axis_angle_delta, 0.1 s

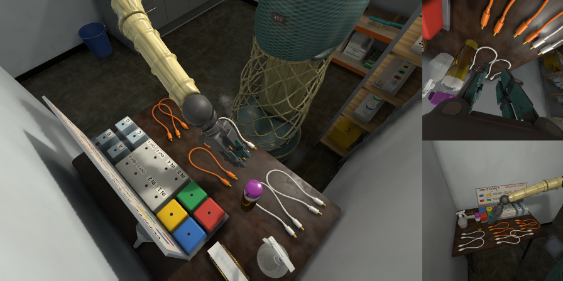R 668 189 152, -14 62 -77, -98 -21 1, 27. Base. Camera 951 336 801, -36 -35 -86, -65 76 -4

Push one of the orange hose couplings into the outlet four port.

position: 3.7 -2.5 -3.8; rotation: 0.44 0.04 -0.90 8.3
base: 0.0 0.0 0.0
